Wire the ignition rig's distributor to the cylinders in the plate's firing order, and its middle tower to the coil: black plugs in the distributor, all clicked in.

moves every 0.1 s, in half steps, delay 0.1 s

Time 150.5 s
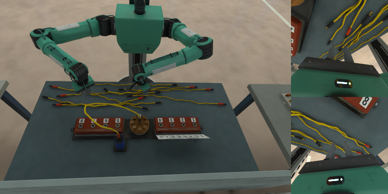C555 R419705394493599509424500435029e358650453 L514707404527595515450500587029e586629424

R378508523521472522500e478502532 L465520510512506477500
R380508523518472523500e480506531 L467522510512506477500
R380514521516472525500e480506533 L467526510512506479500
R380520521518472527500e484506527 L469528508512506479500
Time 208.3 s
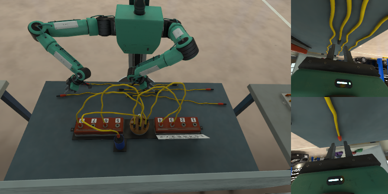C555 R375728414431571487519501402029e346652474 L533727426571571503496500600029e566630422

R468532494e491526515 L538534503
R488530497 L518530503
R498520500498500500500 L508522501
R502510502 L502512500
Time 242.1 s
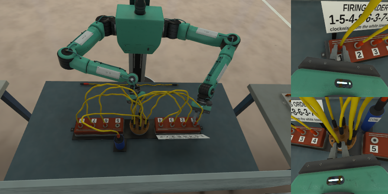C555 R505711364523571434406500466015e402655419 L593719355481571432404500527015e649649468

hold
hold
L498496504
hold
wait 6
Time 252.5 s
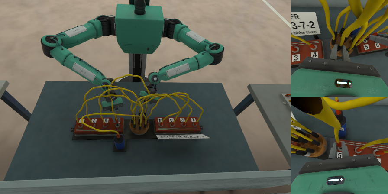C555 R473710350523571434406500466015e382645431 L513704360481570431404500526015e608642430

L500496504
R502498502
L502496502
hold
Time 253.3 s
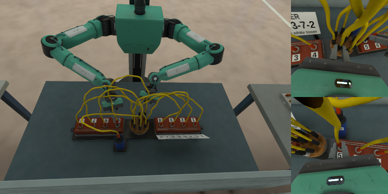C555 R473711350523571434406500466015e382645431 L514705360481570431404500526015e608642430

R500512502 L502512502
R502514502 L500512502
R502516502 L500512502
R500512502 L500510502
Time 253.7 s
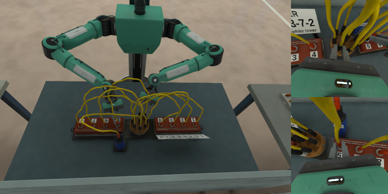C555 R473715350523571434406500466015e382648431 L514708360481570431404500526015e608644429

hold
hold
R500512502 L502514502504500498500
R500522502504500500500 L502522502
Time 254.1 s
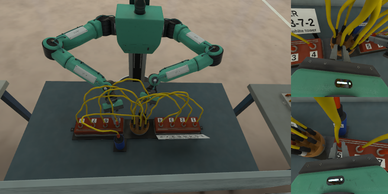C555 R473715350524571434406500466015e382649431 L514708360481569430404500526015e608644429

R500530502e511504493 L502526502506500498500
R502530502506500502500e513506491 L502528502
R500534502508500503500e513508491 L502534502508500499500
R500540502510500503500e513510491 L502538502510500497500
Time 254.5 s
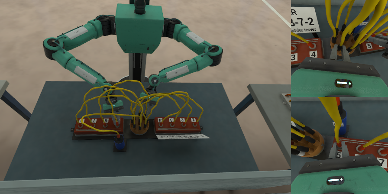C555 R473718350523571434406500466015e383649430 L514709360481569430404500526015e608646429

R500546502512500503500 L500542502
R500546504 L502540504510500497500
hold
R500536504
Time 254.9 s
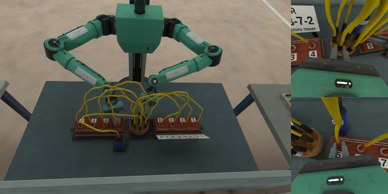C555 R473720350523572434406500467015e383650429 L514710360481569431403500526015e607646428

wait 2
R500522502506500502500 L502526502508500499500
R500510502502500500500 L502512502504500500500
R500502502 L502502502
R502496502500500500500 L500496502502500500500
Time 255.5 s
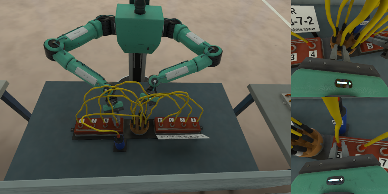C555 R473720350524571434406500467015e382651430 L514710360481569431404500526015e608646429

R502494502 L502494502
Le498490500
hold
hold
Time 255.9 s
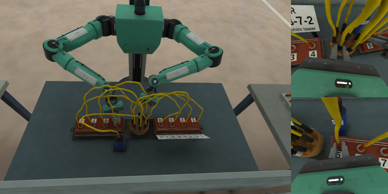C555 R473720350523571434406500467015e382651430 L514710360481570431404500526015e608645429

R502496504 L502496504
hold
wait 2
R502496502500500500510 L502498504500500500510
R502496502500500500508 L502498502500500500508
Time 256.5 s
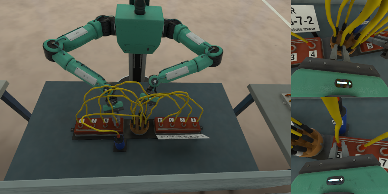C555 R473720350523572434406500467015e382650430 L514710360481570431404500526015e608645429

hold
R500502504
R498502504 L500500504
R493490520 L505488520
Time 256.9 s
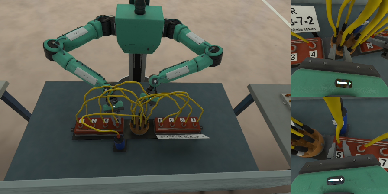C555 R473719350523571434406500467023e382650430 L514710360481570431404500526023e608645429

R487476541500500500538 L511474541498500500538
R483466569 L519460564500500500500
R479462591e455482539 L528454580502502500500e542468531
R477456597502496502500e453472545 L544454583506506498500e557460546
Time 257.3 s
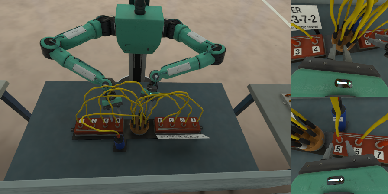C555 R470714361524571434406500467060e374648437 L517704370481570431404500527023e615640434

R477450597506492502500e454466549 L560458581510510495500
R477442593510488505500 L571462575512514495500
R474434588514486507500 L575462572514514495500
R474432582516484507500 L575462570514514495500
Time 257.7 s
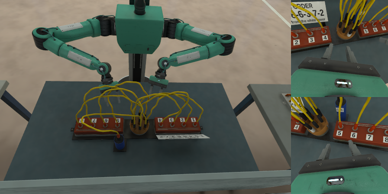C555 R465704379526574438408500461061e366642446 L528696386478575437406500533054e627635445

R474434576514484507500 L571466565513514493500
R479444563512486505500 L558474552510512495500e549494568
R485458545510488505500 L543482539510510497500
R490478523 L524490522506506496500
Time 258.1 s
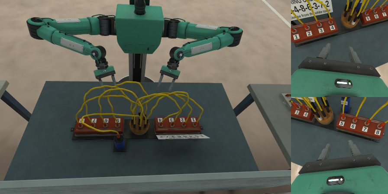C555 R459690396529581448413500451061e357636458 L543688399475581446409500542061e642633463

R497494508
R498498502502500500500
hold
hold
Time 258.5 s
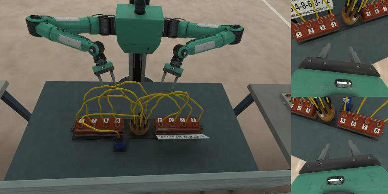C555 R458687399529583452414500449061e356635460 L546687402475583450411500545061e645633466

hold
hold
hold
hold
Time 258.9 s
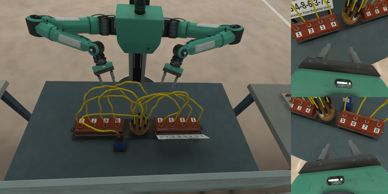C555 R458687399529583452414500449061e356635460 L546687402475583449411500545061e645633466

hold
hold
hold
hold
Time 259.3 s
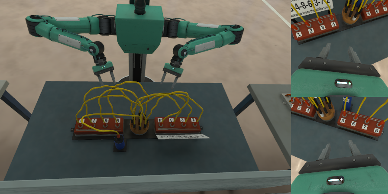C555 R458687399529583452414500449061e356635460 L546687402475583449411500545061e645633466

hold
hold
hold
hold
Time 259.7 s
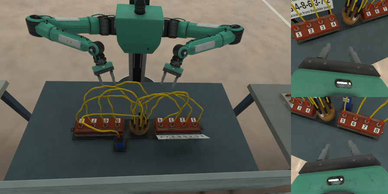C555 R458687399529583452414500449061e356635460 L546687402475583449411500545061e645633466

done
